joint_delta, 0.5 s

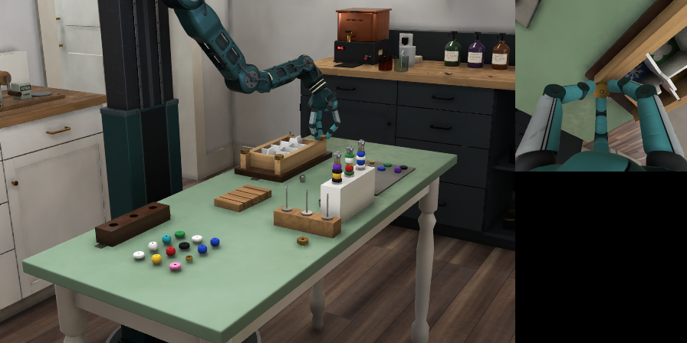R joints -77 32 67 -35 -79 -118, 253 481 81, 0 0 -100, -96 -28 0, 19, tips 0 -18 150, 17 10 150, -14 8 150. Torso joints 762. Base. Camera 1352 -1413 644, -56 77 -30, 81 58 -2

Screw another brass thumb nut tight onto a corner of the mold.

R494627260461327891485t500518491i476487484m523486484 B500500500
